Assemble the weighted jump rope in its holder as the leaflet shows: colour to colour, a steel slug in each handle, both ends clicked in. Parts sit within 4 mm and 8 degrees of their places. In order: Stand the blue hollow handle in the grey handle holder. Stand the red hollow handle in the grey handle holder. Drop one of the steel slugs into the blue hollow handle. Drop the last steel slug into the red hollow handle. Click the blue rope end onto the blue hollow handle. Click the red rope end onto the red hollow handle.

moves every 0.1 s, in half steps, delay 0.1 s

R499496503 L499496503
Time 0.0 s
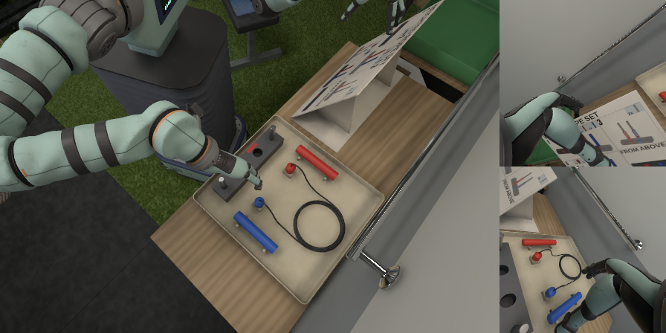C569 R491630295500600500595500468081t513490603i520589604m505590605e398574282 L561598370500600500405500532081t513510603i520411604m505411605e511613411

hold
Ri501500500
Rm501500500
Ri502500500m502500500
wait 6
Li501500500
Lm501500500
Li502500500m502500500
hold
hold
hold
hold
hold
Le509500507
Le520500518
Le526498524
Le526498524
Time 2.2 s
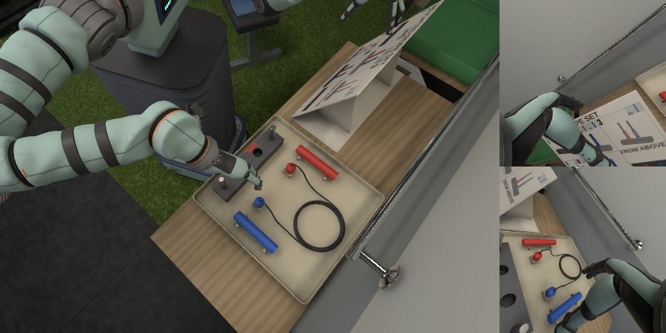C569 R491630295500600500595500468081t513490603i520589604m505590605e398574282 L561598370500600500405500532081t513510603i520411604m505411605e514612414

hold
hold
L497496503
hold
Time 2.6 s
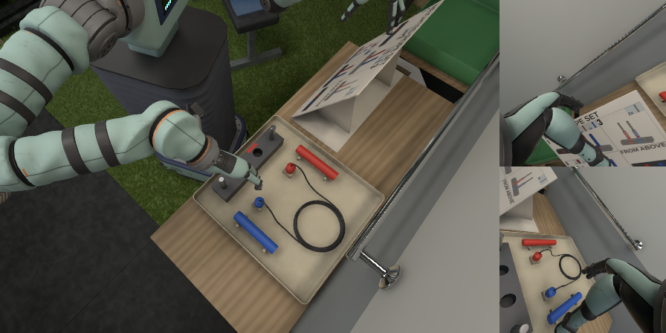C569 R491630295500600500595500468081t513490603i520589604m505590605e398574282 L561598370500600500405500532081t513510603i520411604m505411605e515612416

hold
B500499498
B498496489
B495491474
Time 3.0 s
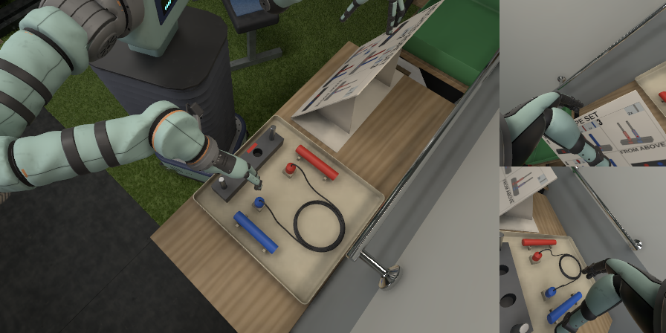C569 R490630294500600500595500467081t513490603i520589604m505590605e395574281 L561598370500600500406500533081t513510603i520411604m505411605e515612414

B493485458
B490481446
B488478437
B487476433
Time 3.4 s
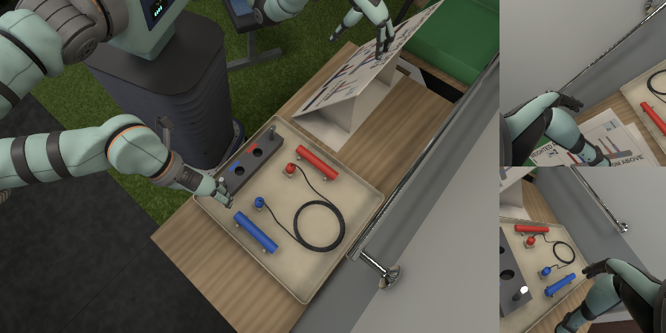C569 R467631282500600500589500455081t513490603i520589604m505590605e368574283 L548598346500600500411500545081t513510603i520411604m505411605e507612394

B487476433
B488478437
B490481446
B493485459
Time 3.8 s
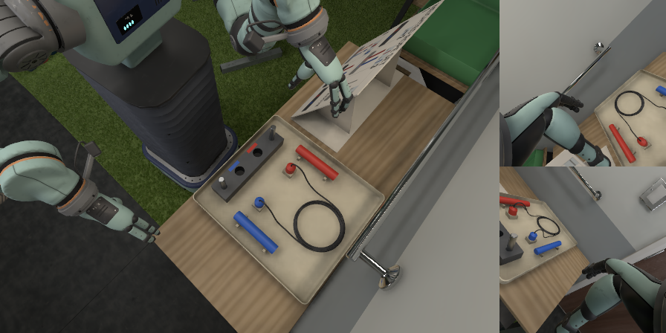C569 R435631270500600500580500440081t513490603i520589604m505590605e343574287 L526598320500600500420500560081t513510603i520411604m505411605e497612377

B496491474
hold
hold
hold
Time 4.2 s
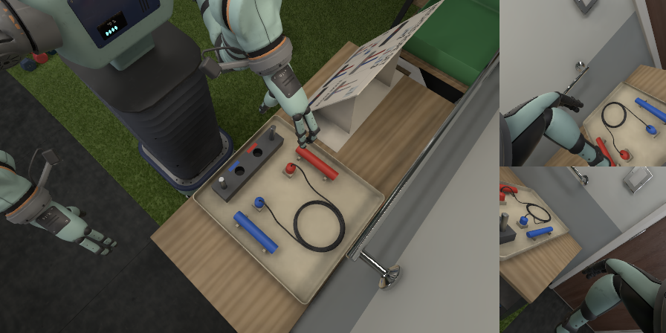C569 R419631267500600500574500433081t513490603i520589604m505590605e330573291 L514598308500600500426500567081t513510603i520411604m505411605e490613368

hold
hold
hold
hold
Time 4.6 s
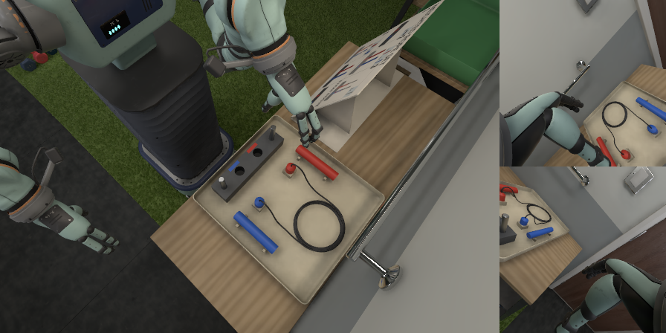C569 R420630267500600500575500433081t513490603i520589604m505590605e329574291 L515598309500600500426500567081t513510603i520411604m505411605e490612368

hold
hold
hold
hold
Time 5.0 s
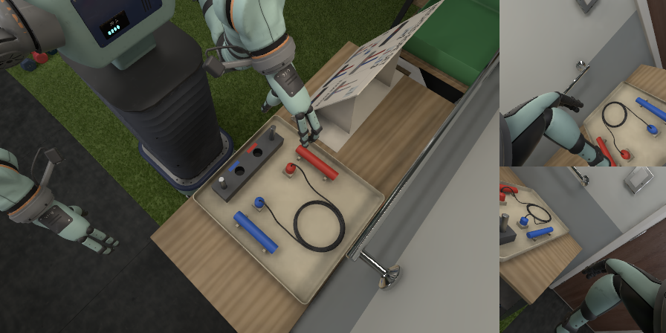C569 R420630267500600500575500433081t513490603i520589604m505590605e330574291 L515598309500600500426500567081t513510603i520411604m505411605e490612368

Re499522498
R499496503e493552498
Re496570501
Re498572501
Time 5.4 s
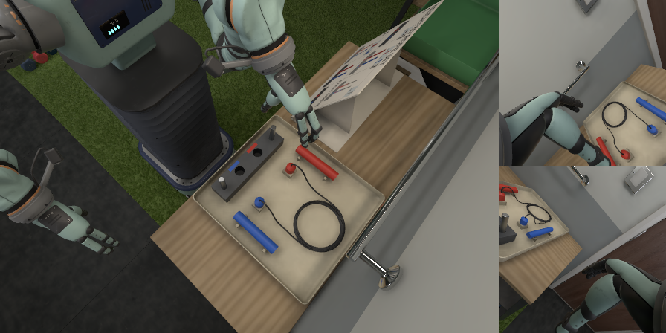C569 R420630267500600500574500433081t513490603i520589604m505590605e329584291 L514598309500600500426500567081t513510603i520411604m505411605e490612368

R501498504t500502501i500495501m500497500e504572500 Lt500498501i500505501m500503500e504500499
R508498503499496503500t500508501i500489501m500492500e509542495 L501500504502504499500t500492501i500511501m500508500
R513498506500492504500t500512501i500486501m500488500e517504487 L503506507504508500500t500488501i500514501m500512500e520500514
R525504510500486506500t500511501i500489500m500488500 L509516512507514502500t500489501i500511500m500512500e533506519
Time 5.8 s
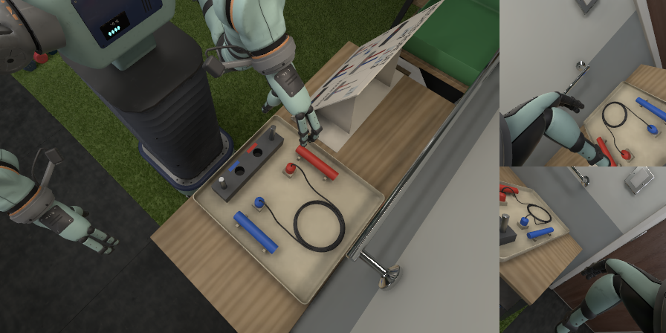C569 R421631267499600500575500434080t513492604i520583605m505586605e330593291 L515598309500600501426500568080t513508604i520417605m505414605e490613368

R538506511499478509500t500509500i500489500m500488500 L513522512509522501500t500491500i500511500m500512500e544504526
R549508511499474513500t500505499i500490500m500488500 L516532513511528502500t500495499i500510500m500512500e556504534
R556510511499470515500t500503498i500496500m500490500 L518534514513532501500t500497498i500504500m500510500e564500540
R557512510499468515500t500508500i500496500m500495500 L520536518515532501500t500492500i500504500m500505500e563496542
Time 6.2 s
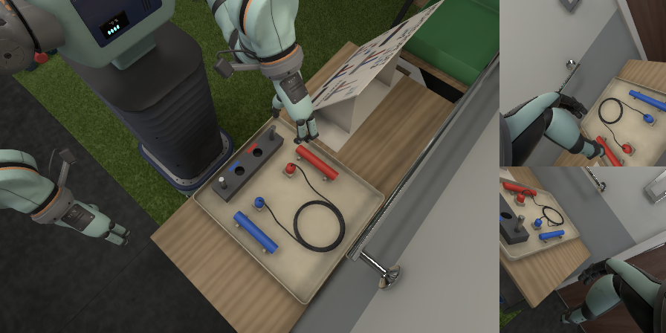C569 R430633269490599498585508449050t513505605i520567606m505569605e342589281 L518605311501600509440493580050t513495605i520433606m505432605e503614376

R558512512499466513500t500501500m500499500 L518538519516532502500t500499500m500501500e556492541
R559510514499466513500t500505500i500495499m500497499 L515536518516534502500t500495500i500505499m500503499e549490539
R558510516499466515500t500503500i500499500m500499500 L517536517516534502500t500497500i500501500m500501500e541490534
R558512516499466515500t500504500m500499500 L520536518514534503500t500496500e525498525
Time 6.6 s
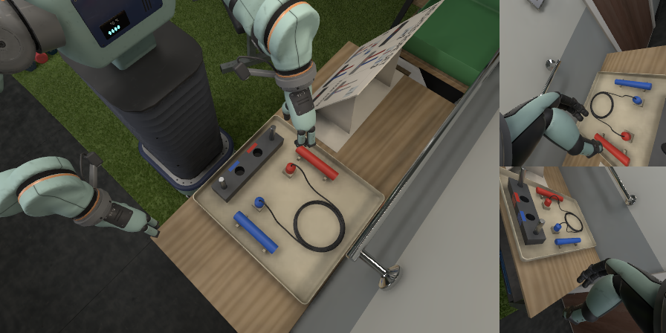C569 R442637271479598494594518472041t513510605i520563605m505564605e359598275 L522614314505598521462482591041t513490605i520437605m505436605e514612384

R560512516499468513500t500501500i500501500 L517536517514534503500t500499500i500499500m500501500e509508514
R559512514499468513500t500505499i500498499m500497499 L517538517516532502500t500495499i500502499m500503499
R557512515499468515500t500501500i500500499m500499500 L517538515515532501500t500499500i500500499m500501500
R557510515499468513500t500501500i500501500m500501500 L515536518515532501500t500499500i500499500m500499500
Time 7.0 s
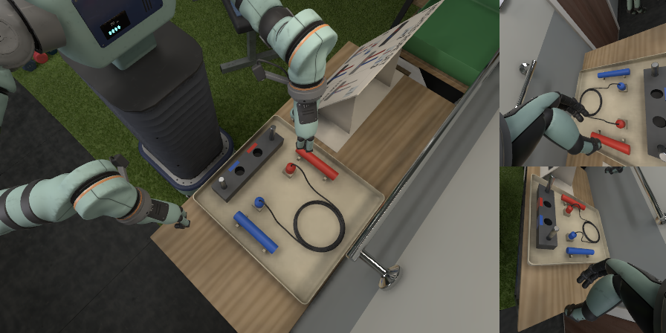C569 R455640273470595487595530496036t513514604i520562605m505563605e377603272 L526623318510595531486470594036t513486604i520438605m505438605e515614387

R557512515499466513500 L515536518515532501500
R557512515499466515500 L515536518515534501500
R557512515497468514500 L517536517515534501500
R557512515497468514500 L517538517515532501500
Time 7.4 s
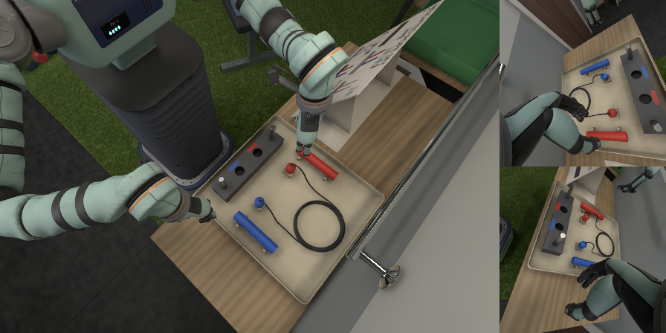C569 R468644275463590479589541520038t513514605i520564605m505564605e394606273 L530632321518590539510459591037t513486605i520436605m505436605e515616388

R557512515499468513500 L515538518515532501500
R557512515499468513500 L515536518515532501500
R555512515499468515500 L515536518515532501500
R555512515499466515500 L515536518515534501500
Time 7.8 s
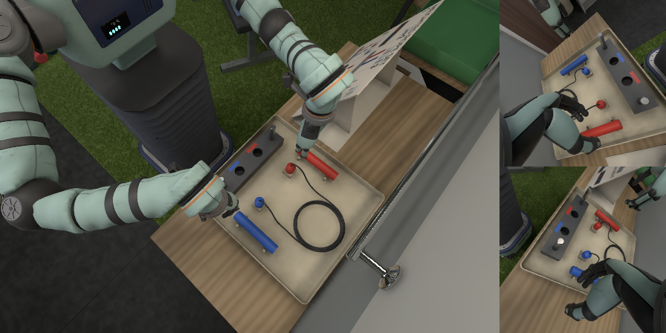C569 R479647277460586470578550537038t513514605i520564605m505564605e408606276 L534639324527586543529450582037t513486605i520436605m505436605e515616389

R555512515499466513500 L513536518515532501500
R550510513498472511500 L512532515513528501500
R540508510497476510500 L509526514511524500500
R526504507498482505500 L506516510506518500500
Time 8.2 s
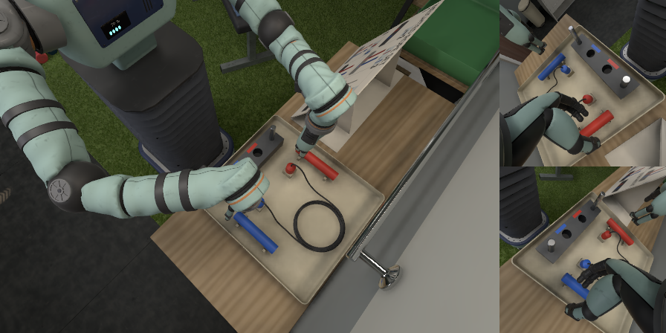C569 R491650280458581460561558554038t513514605i520564605m505564605e424605284 L538648327536581545548442566037t513486605i520436605m505436605e514617388

R513502506499490503500 L503508507504510500500
R504498505
hold
hold
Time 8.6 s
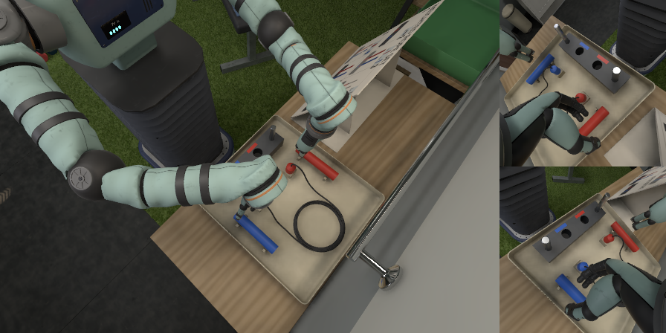C569 R495651280459580455553560559038t513514605i520564605m505564605e430604288 L539651328540580545553440559037t513486605i520436605m505436605e514617388

R498498501 L497496503500502500500
hold
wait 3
R497494503 L497494503
R497492503 L495492504
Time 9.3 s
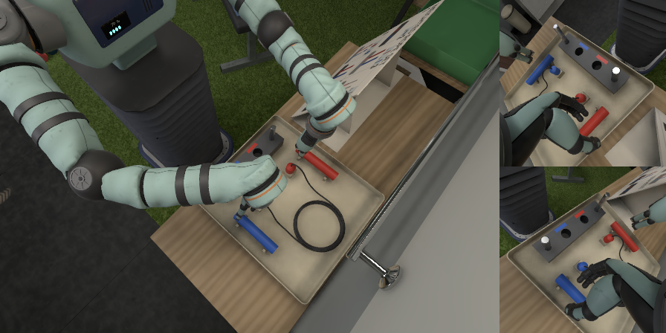C569 R495651280459580455554560559038t513514605i520564605m505564605e430604288 L539651328541580545554440559037t513486605i520436605m505436605e514617388

hold
hold
hold
R496506501 L499504503
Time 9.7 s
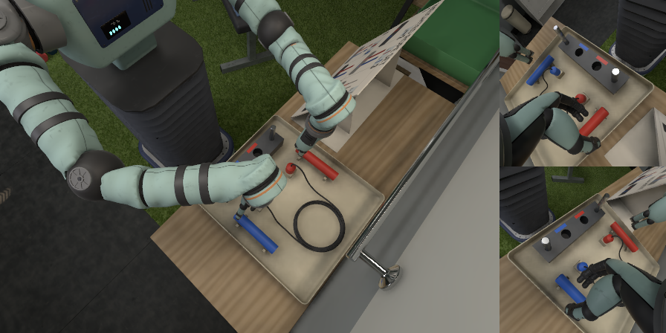C569 R495651280459580455554560559038t513514605i520564605m505564605e430604288 L539651329541580545554440559037t513486605i520436605m505436605e514617388

R496522501501500502500e506524498 L499522503e515514501
R499538503e508538486 L497538503e533528507
R501544502e505542479 L501544502e544532509
R501532497e503532473 L502534499e549518509
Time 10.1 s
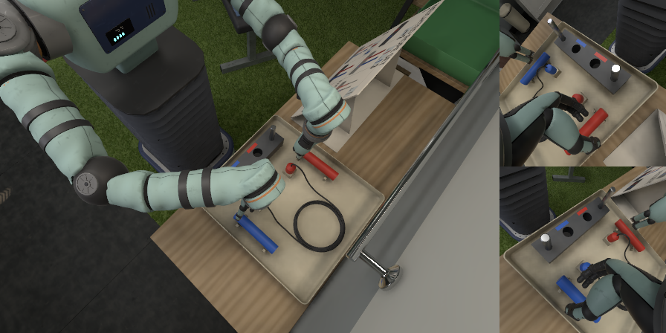C569 R495658281459580456553561559038t513514605i520564605m505564605e430609286 L539657329541579545554439559037t513486605i520436605m505436605e517621389

R498516501e501518476 L499514503e547498510
R495498504499500498500e501500487 L496496506e533480509
Re501492497 Le513478501
hold
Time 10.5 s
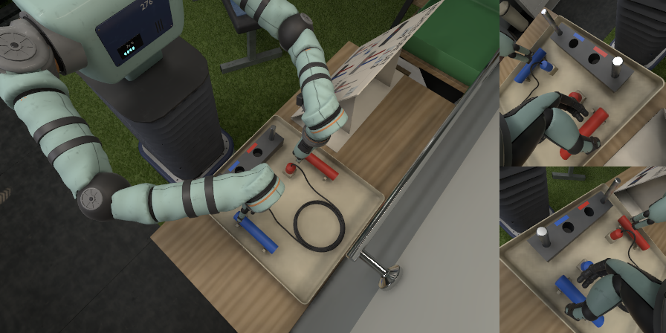C569 R496661280459580455554560559038t513514605i520564605m505564605e430613281 L539661329541579545554439559037t513486605i520436605m505436605e527622393

R498498501 L499496503
L500498500
R502500499 L501500497
R506502498 L502502495
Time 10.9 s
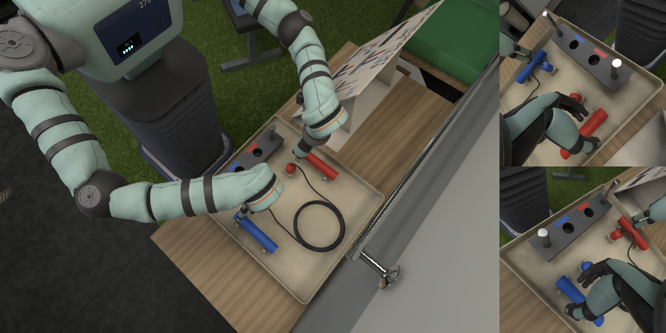C569 R496661280459580455554560559038t513514605i520564605m505564605e430612281 L539661328541580545554440559037t513486605i520436605m505436605e527620392

R512506493 L506506487
R527516487 L513516472
R540524481 L521522460
R545526478 L523524455
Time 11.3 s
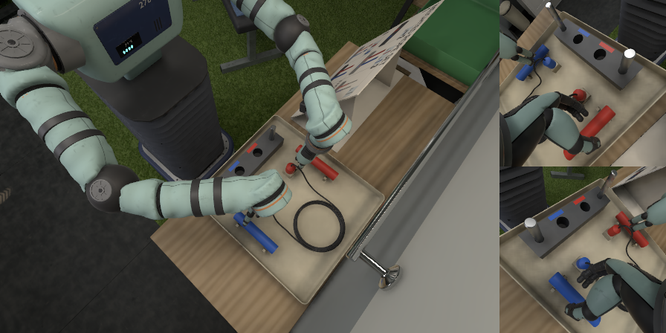C569 R502665277459580456553560559038t513514605i520564605m505564605e437613286 L543665322540580545554440559037t513486605i520436605m505436605e523619385

R540524481 L520522458
R527514487 L513514472
R513506495 L506506487
hold
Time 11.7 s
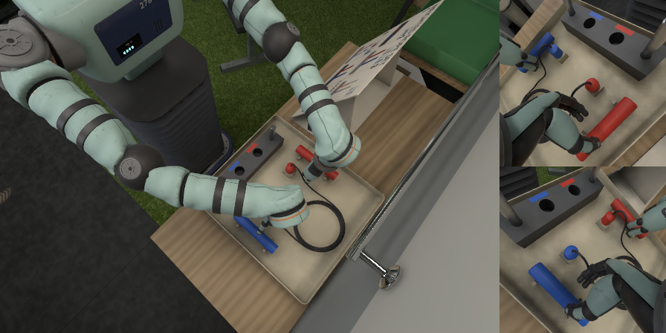C569 R508669274459580456553560559038t513514605i520564605m505564605e445611295 L546669316540580545554440559037t513486605i520436605m505436605e516614376

R499496503
L497496503
hold
hold
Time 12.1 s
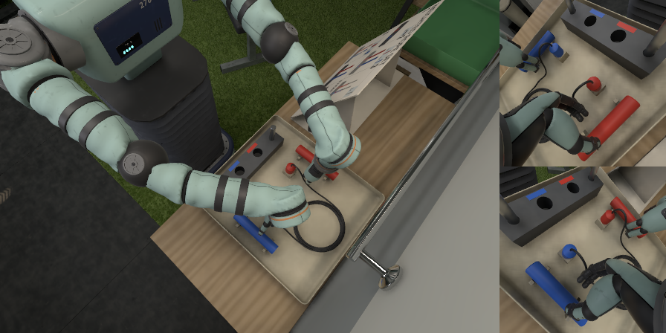C569 R509669273459580455553560559038t513514605i520564605m505564605e447611296 L546669315541580545554440559037t513486605i520436605m505436605e515613374

hold
hold
R493496505 L494496507
L495496508
R493496503
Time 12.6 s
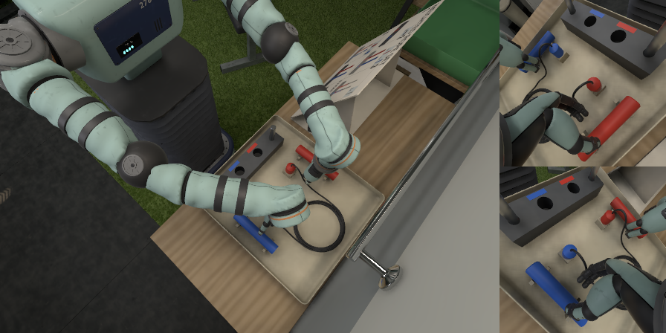C569 R509669274459580455553560559038t513514605i520564605m505564605e446611296 L546669315541580545554440559037t513486605i520436605m505436605e516614375

hold
hold
R494502500
R491508499
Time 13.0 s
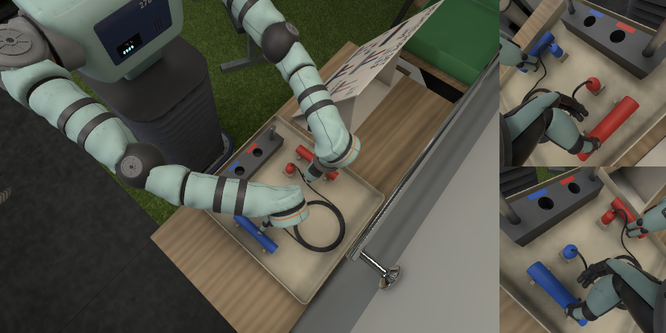C569 R508670273459580455553560559038t513514605i520564605m505564605e446611295 L546669315541580545554440559037t513486605i520436605m505436605e516614375

R487514494
R483520489
R480524488
R483522489t500503500i500498500m500498500
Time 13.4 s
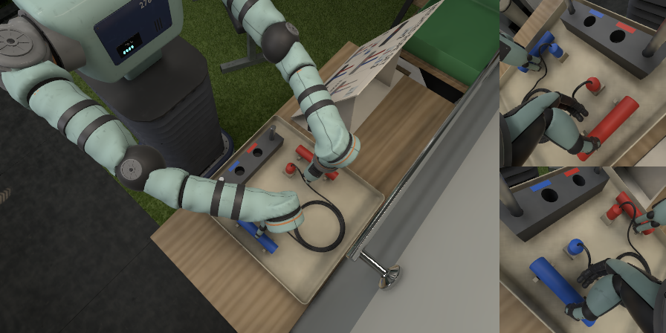C569 R506674271459580456553560559038t513514605i520564605m505564605e444613295 L546669315541580545554440559037t513486605i520436605m505436605e516614375

R486514492t500505500i500496500m500496500
R490506497t500505500i500496500m500496500
R492502501t500505500i500496500m500496500
R494498502t500505500i500496500m500496500
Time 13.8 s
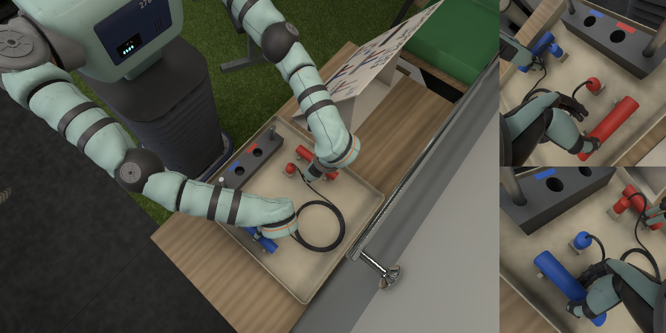C569 R504678269459580456553560559030t513518605i520560605m505561605e443615294 L546669315541580545554440559037t513486605i520436605m505436605e516614375

Rt500504500i500496500m500496500
Rt499500500i500501500m500496500
Rt500504499i500499500m500499500
Rt500508498i500497499m500498499
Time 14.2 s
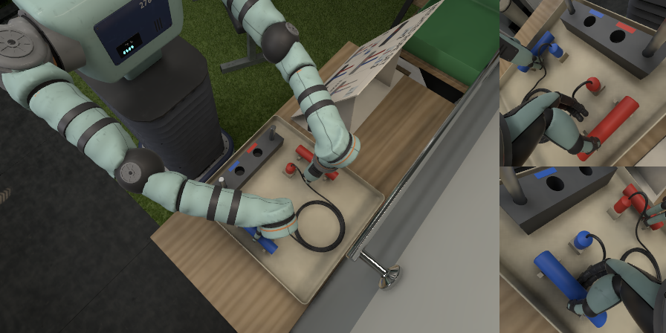C569 R504678269459580455553560559026t513520605i520559605m505558605e443615294 L546669315541580545554440559037t513486605i520436605m505436605e516614375

Rt501510497
Rt501509498i499496499m500496498
hold
R495494504
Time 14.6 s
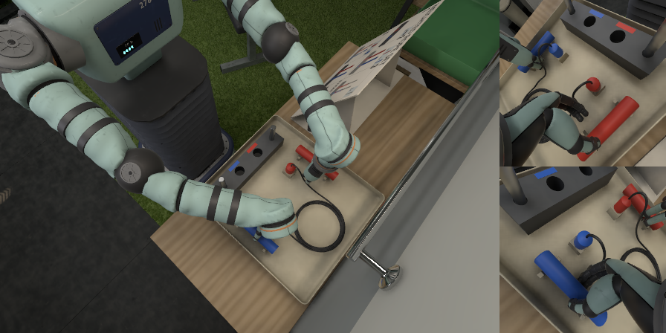C569 R504678269459580455553560559024t513522604i520558605m505558605e443615294 L546669315541580545554440559037t513486605i520436605m505436605e516614375

R497482503
R498468505499500498500
R499454513496498491500
R497448520492494484500
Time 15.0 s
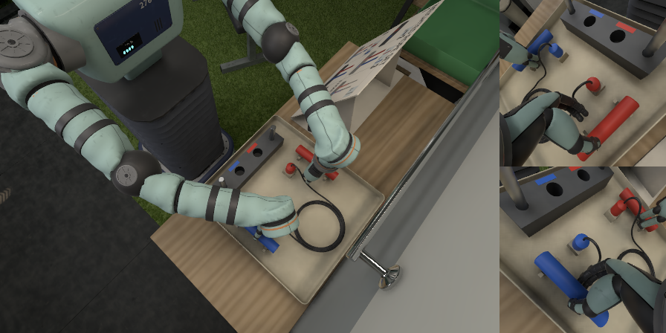C569 R505672270462580454555560559024t513522604i520558605m505558605e440615290 L546669315540580545554440559037t513486605i520436605m505436605e516614375

R494450524489492476500
R493452526489490470500
R494454528488488468500
R496456529486488469500
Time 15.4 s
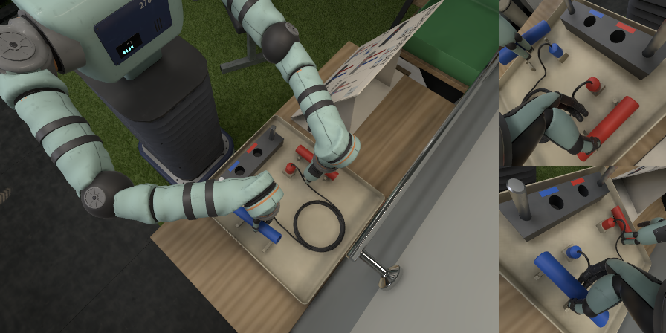C569 R505663274480581445562554558024t513522604i520558605m505558605e430615282 L546669315541580545554440559037t513486605i520436605m505436605e516614375

R496456529486490469500
R495460532488490468500
R495464536488488468500
R492468540486488469500
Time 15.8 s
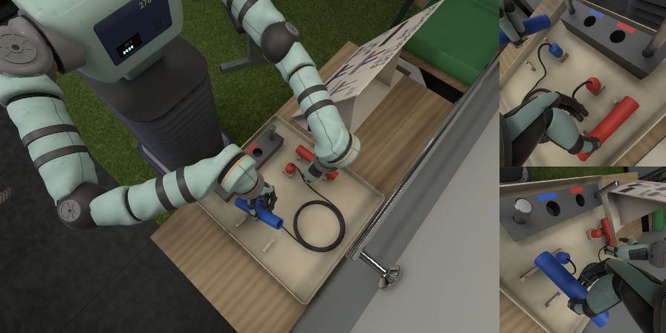C569 R505654281505577436569544558024t513522604i520558605m505558605e420617277 L546669315540580545554440559037t513486605i520436605m505436605e516614375

R490472542486490469500
R491474544486490469500
R492474546486488469500t499507498i500495499
R491476544486488469500
